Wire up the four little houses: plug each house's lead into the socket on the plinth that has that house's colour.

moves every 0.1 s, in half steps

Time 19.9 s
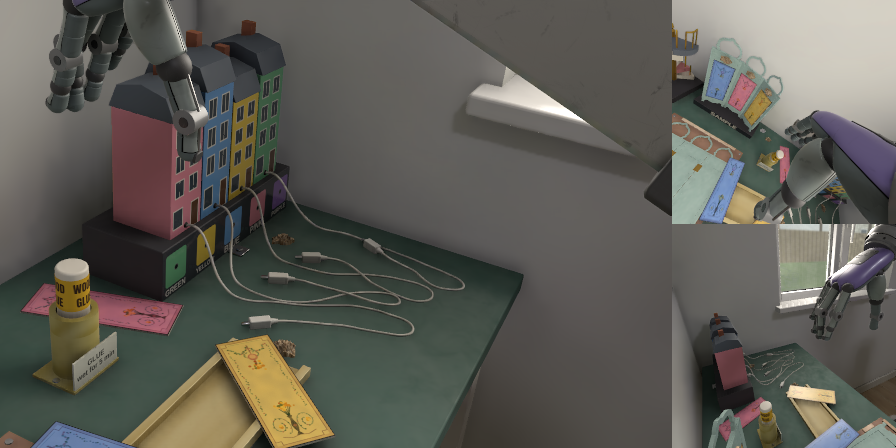C527 R467546380500600500413500549093t515490622i521603619m504605623r487605619l472601598e514504357

R503498500
Rm500499500
Ri498500500m500485501r500493502l500498501
Ri496500500m500461494r500464501l501481507
Ri495500500m501442477r501441485l504457503
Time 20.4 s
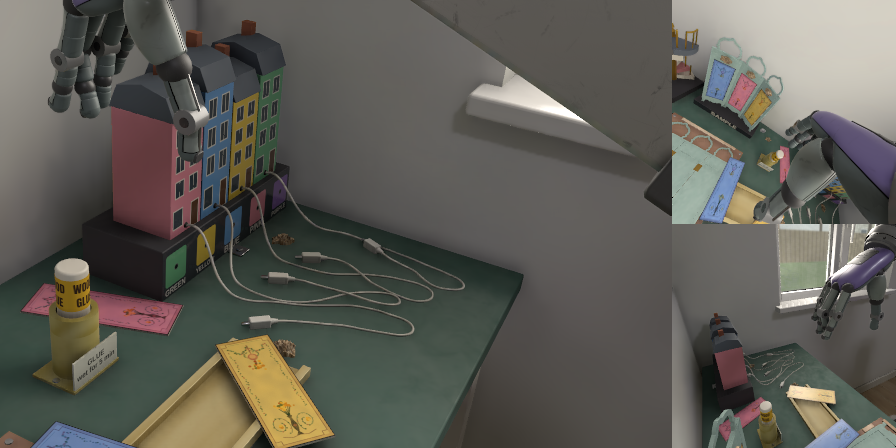C527 R467546380500600500413500549087t515490622i519603619m504580622r487585623l472592603e514504357

Rm502447465r503438465l509439482
Rm502468470r505459461l509450468
Ri499500500r503483470
Rm501497493r501495487l503492483
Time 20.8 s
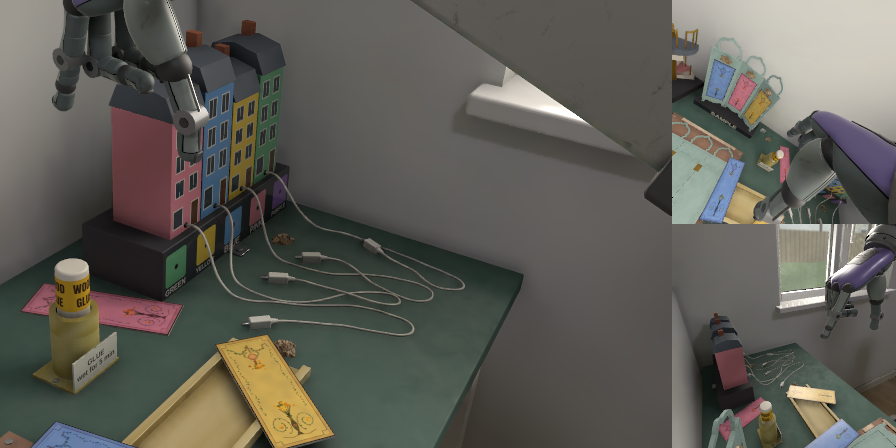C527 R467546380500600500413500549065t515490622i516603619m506537589r491532582l481534575e514504357

Rr500499495l502498494
R507504507499502501500t500504500i500497501r500499497l501499497
R516514518497506506500t500508500i500494502
R530528538494514509500t500510500i499491503
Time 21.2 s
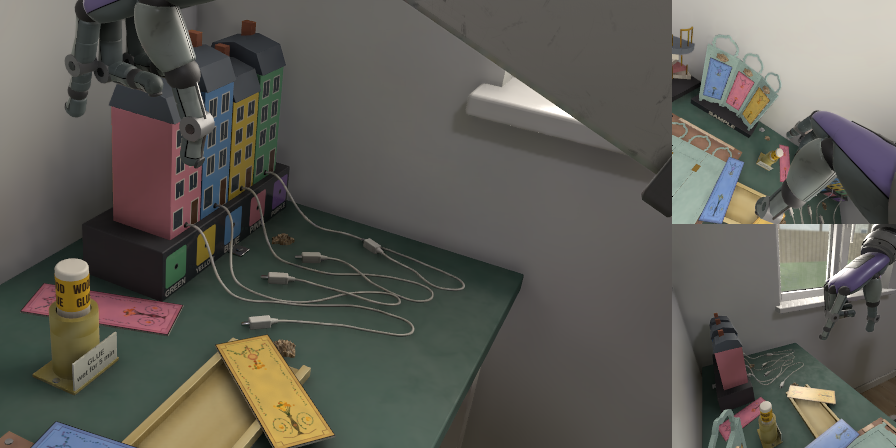C527 R469548382498600499414499552058t515495622i516599620m506537587r491531579l481532571e515506358

R545542554493520510500t500511500i499490503r500500499
R555552567492524511500t500511500i499489502l501500500
R561558573490526513500t500512500i500489502
R562558577490528513500t500510500i500489501
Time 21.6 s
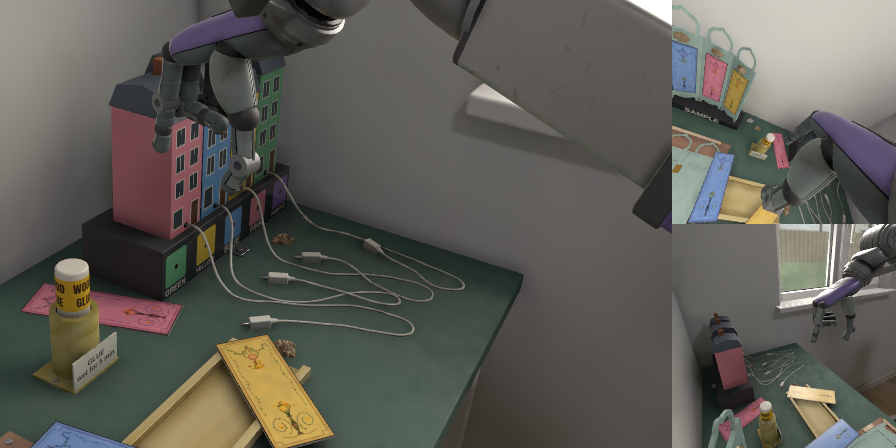C527 R479559395489599493424496565038t515509622i515586623m506537587r491531578l482532571e526516367

R564560578490528513500t500507500i500490501
R564562578490528513500t500506500i500490500
R565562577490528513500i500490500
R564560575490528513500t500505500i500492500
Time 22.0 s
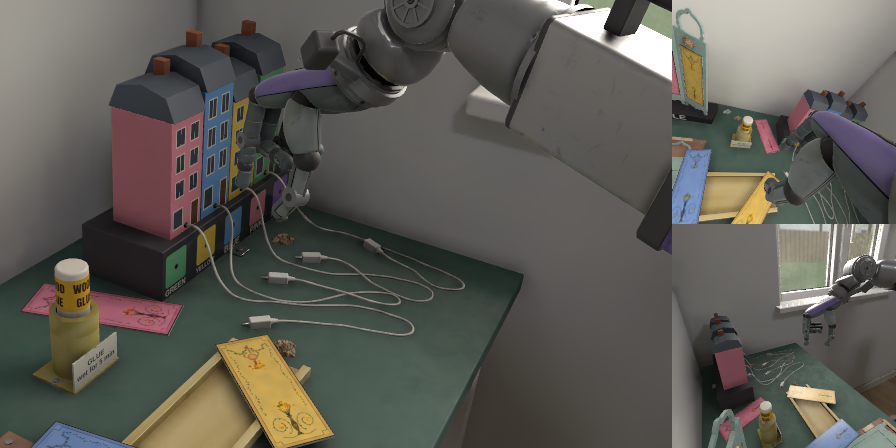C527 R492572411478597489439495579024t515516622i515574623m506537587r491531578l482532571e538528377

R562560574492528514500t500506500i500495500
R561562575492528514500t500508500
R562564577490528513500t500498500i500497500
R562562574490528513500t501511497i502484497m500499498r500499497l501500498
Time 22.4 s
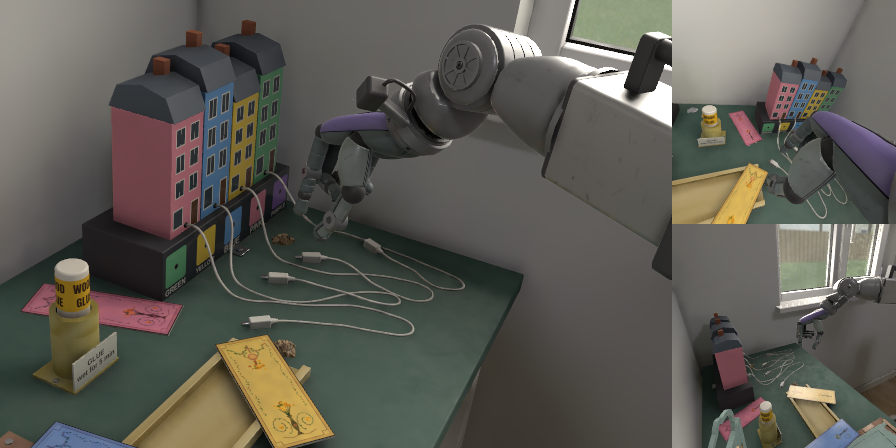C527 R503585426466593487456496590017t515520622i515569623m506537587r491531578l482532571e549541388

R561562573490528513500t500501500i500499500m500499500r500500499l501500500
R561564573490530513500t500502500i500501500
R561566573490528513500t499499501i499509501m500500501l500500501
R561566573490528513500
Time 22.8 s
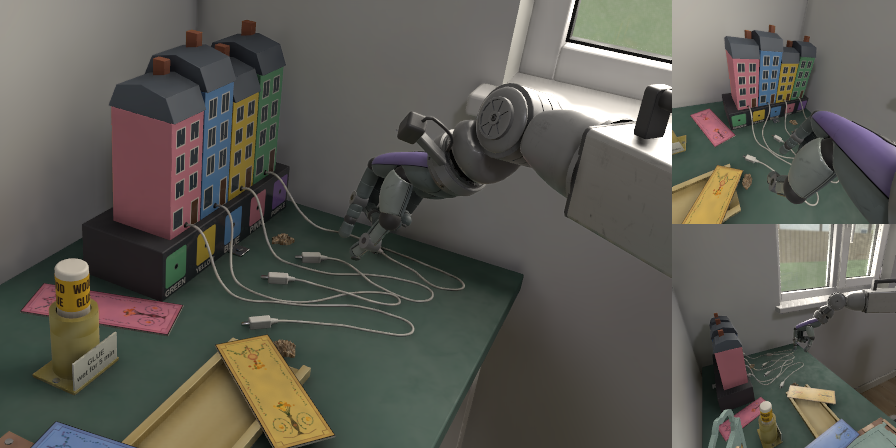C527 R515598441455588488475500597013t515524622i515568623m506536587r491531578l482532570e559553398

R561566573490528513500
R556564568490528513500t500501500
R556562566492526511500
R546550553494522509500
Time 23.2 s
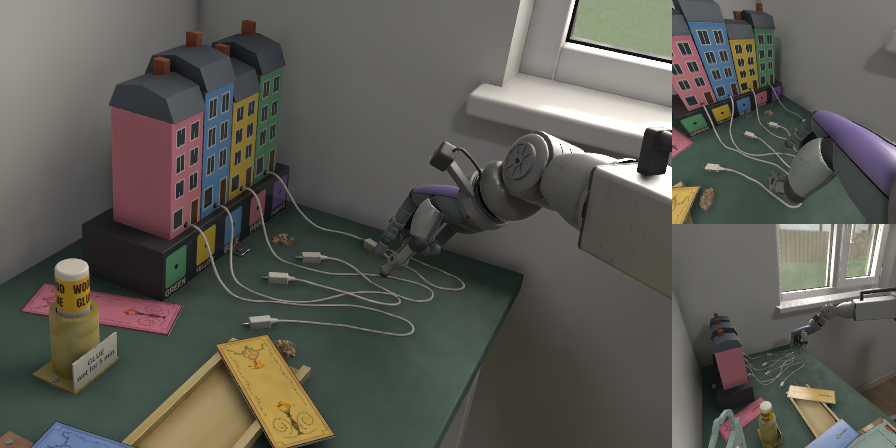C527 R526611455445583491492505600013t515525622i515570623m506536587r491531578l481532570e568565408

R533538538494516506500
R519520521497510503500
R509508508
hold
